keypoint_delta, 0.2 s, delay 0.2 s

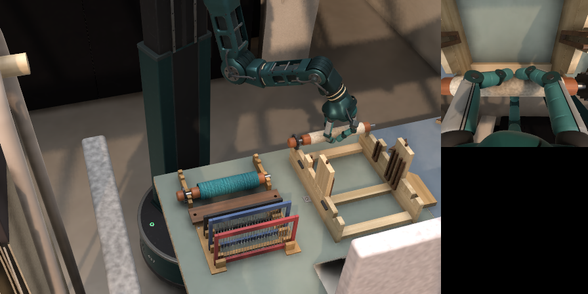R 370 1125 1207, 4 100 -6, -97 5 23, 25, tips 0 -12 148, 9 5 149, -35 20 153. Base. Camera 1238, 1 70 72, 100 -2 0

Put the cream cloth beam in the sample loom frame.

R499522499485500503514499496t500504498i488495493m523488492 B500500500
